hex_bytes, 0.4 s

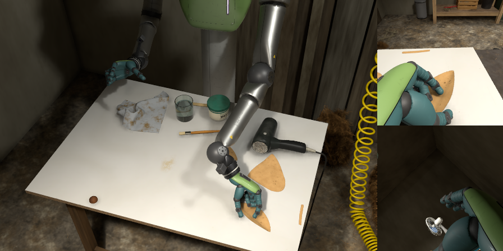R -271 1030 1257, 37 -17 -91, -88 -37 -29, 96, tips 15 -12 123, 21 106 124, 4 106 125, -13 107 122, -28 104 102. L 130 1272 829, -6 80 -59, -99 2 12, 16, tips 16 -25 124, 15 -69 125, 6 -43 74, -10 -40 66, -21 -39 60. Camera 1287, -4 72 70, 100 5 0

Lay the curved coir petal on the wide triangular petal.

800800800800800800000800800800800800800800800800800800800800800800800800800800800800EE37F87C280180383C802800800800800800800800800800
